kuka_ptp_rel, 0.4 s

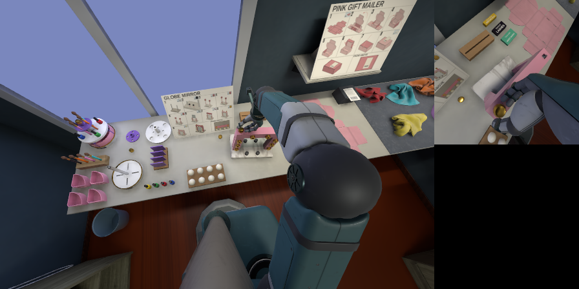R joints -78 39 89 51 83, 138 558 288, -60 6 -80, 80 -6 -60, 36, tips 15 21 124, 23 73 126, 6 72 125. Torso joints 766. Base. Head 80 67. Camera -50 231 913, 7 38 -92, 99 -17 0

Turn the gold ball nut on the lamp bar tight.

PTP_REL {A1 -0.54, A2 -3.90, A3 7.79, A4 -18.31, A5 -42.54}
GRIP(36.5)
